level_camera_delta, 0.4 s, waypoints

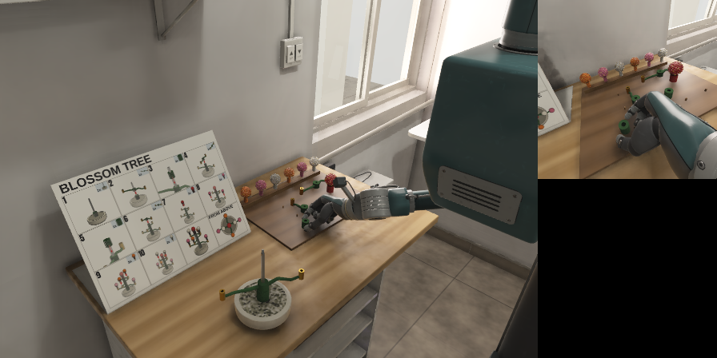R 111 678 931, -71 70 -3, -4 0 100, 20, tips 15 22 124, 16 71 125, 6 43 74, -10 40 66, -22 39 60. Camera 703, 0 50 87, 100 -1 0

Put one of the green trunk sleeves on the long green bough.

R500502499500501500492t500503500i500497500m500500499r500500500l500500500
